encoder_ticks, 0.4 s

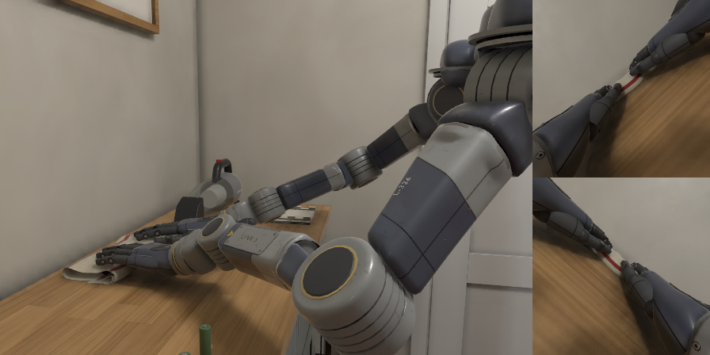R joints 32 57 -96 74 -5 -32 75, 657 -65 844, 45 13 -88, 85 24 47, 30, tips 56 104 74, 27 143 96, 4 153 101, -18 145 98, -40 123 85. L joints 34 49 -87 75 -4 -32 62, 654 75 843, 45 -12 -88, -85 23 -47, 30, tips 55 -104 74, 27 -143 97, 5 -154 101, -17 -145 97, -40 -123 85. Torso joints 576. Base. Camera 240 751 1178, 25 -96 -16, -97 -25 0
2414,2694,958,2893,1987,1681,2901,30,56,104,74,27,143,96,4,153,101,-18,145,98,-40,123,85,2437,2607,1057,2906,2000,1681,2749,30,55,-104,74,27,-143,97,5,-154,101,-17,-145,97,-40,-123,85,576,0,0,2048

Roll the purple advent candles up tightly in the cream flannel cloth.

2440,2744,950,2980,2057,1622,2870,29,56,104,74,27,143,97,4,153,102,-18,145,98,-40,123,85,2464,2656,1037,2992,2064,1615,2733,29,55,-103,75,27,-143,97,4,-153,103,-18,-145,98,-40,-122,86,576,0,0,2048
